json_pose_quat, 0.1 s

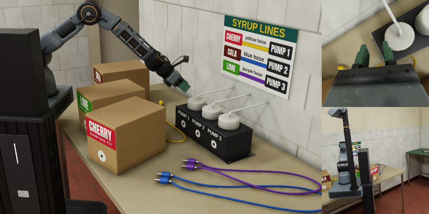R 174 -642 198, 24 -70 -67, -96 -29 -3, 36. Base. Camera -1385 -701 751, 92 10 -39, 11 -99 0
{"arm": {"position": [0.174, -0.642, 0.198], "rotation": [0.230, 0.731, -0.548, 0.334], "gripper": 0.036}, "base": [0.000, 0.000, 0.000]}

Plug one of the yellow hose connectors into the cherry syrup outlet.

{"arm": {"position": [0.215, -0.630, 0.187], "rotation": [0.191, 0.784, -0.461, 0.369]}}
